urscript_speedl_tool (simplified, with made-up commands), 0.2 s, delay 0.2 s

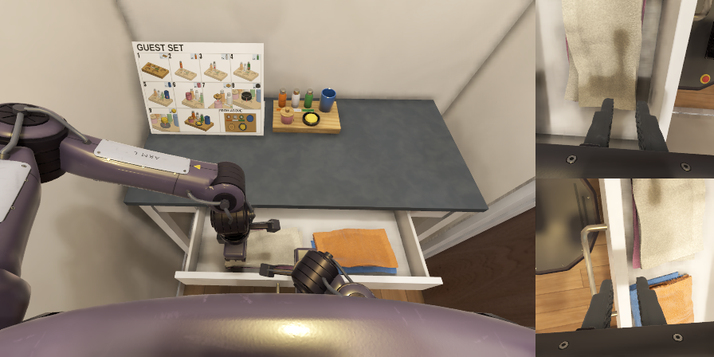R 85 663 129, 1 98 19, 1 -19 98, 24. L -73 661 200, 0 100 0, -3 0 -100, 24. Base. Head 0 57. Camera 1488, 0 84 54, 100 0 0

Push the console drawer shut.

right: speedl(in_tool([-0.017, -0.048, -0.005, -0.18, 0.00, 0.00]), a=5)
right: rq_move(192)
left: speedl(in_tool([0.000, -0.002, 0.001, 0.00, 0.00, 0.00]), a=5)
left: rq_move(200)
set_base([0.000, 0.000, 0.00])
set_head([0.00, 0.00])
